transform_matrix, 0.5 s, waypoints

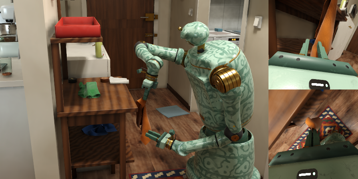R 495 -71 768, 21 -15 -97, -56 -83 1, 2. L 483 -20 563, 77 -60 22, -61 -79 -1, 28. Base. Camera 848 1419 1324, -18 -93 -31, -98 19 0
right matrix: 0.803 -0.559 0.207 0.495 -0.538 -0.829 -0.152 -0.071 0.257 0.010 -0.966 0.768; gripper: 0.002
left matrix: -0.175 -0.615 0.769 0.483 0.127 -0.789 -0.602 -0.020 0.976 -0.008 0.216 0.563; gripper: 0.028
base: 0.000 0.000 0.000

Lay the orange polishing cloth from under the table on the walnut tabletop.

right matrix: 0.802 -0.560 0.207 0.495 -0.539 -0.828 -0.152 -0.072 0.257 0.010 -0.966 0.768
left matrix: -0.158 -0.698 0.698 0.490 0.145 -0.716 -0.683 -0.020 0.977 -0.006 0.215 0.564
